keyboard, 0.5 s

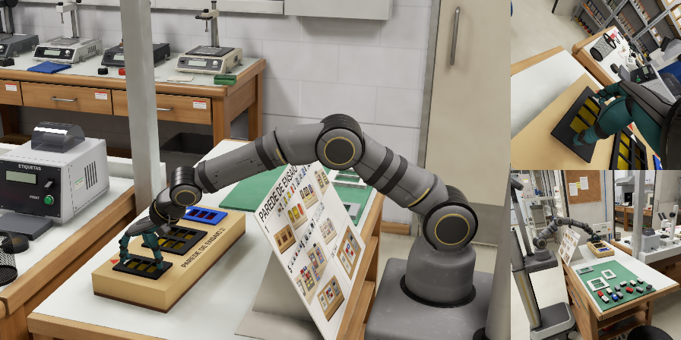R -244 720 1259, -1 100 1, -92 -2 40, 74, tips 13 -4 104, 18 84 105, 4 81 105. Base. Camera 793, 0 38 93, 100 0 0

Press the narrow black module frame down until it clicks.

> a2 r29 x26 thumb 0 12 0 index 0 -12 0 middle -1 -15 -1
